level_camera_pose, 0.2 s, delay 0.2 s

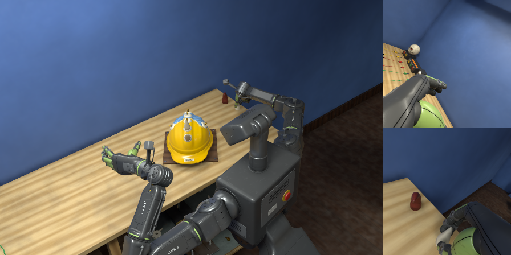R 139 1351 1930, -30 94 17, 48 -1 88, 15, tips 16 33 124, 24 62 125, 7 64 125, -10 42 56, -22 42 51. L -318 946 1142, -21 16 96, 98 4 21, 96, tips 15 12 123, 21 -106 124, 4 -106 125, -13 -107 122, -28 -104 102. Base. Camera 1422, -5 61 79, 100 8 0
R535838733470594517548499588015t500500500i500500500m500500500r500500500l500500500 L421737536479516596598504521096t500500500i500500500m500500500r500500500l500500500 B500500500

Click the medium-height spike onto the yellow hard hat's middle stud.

R521826718468594512529498596000t500511497i499495499m500494498r500502499
